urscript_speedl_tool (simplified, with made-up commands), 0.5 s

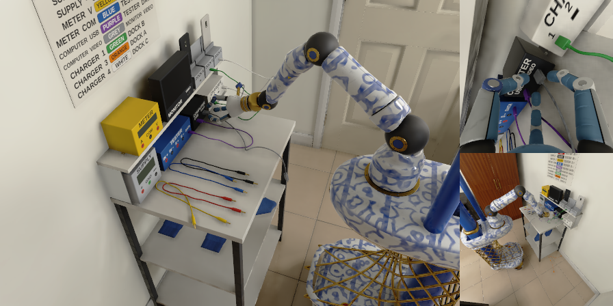R -108 873 1220, -85 40 34, 37 92 -15, 37, tips 0 -22 146, 26 14 146, -24 13 146. Base. Camera 1749, -3 67 74, 100 4 0

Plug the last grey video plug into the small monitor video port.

speedl(in_tool([-0.032, 0.015, -0.204, -0.41, -0.22, -0.15]), a=5)
rq_move(195)
set_thumb([0.000, -0.002, 0.000])
set_index([-0.007, -0.003, 0.000])
set_middle([0.005, -0.003, -0.001])
set_base([0.000, 0.000, 0.000])
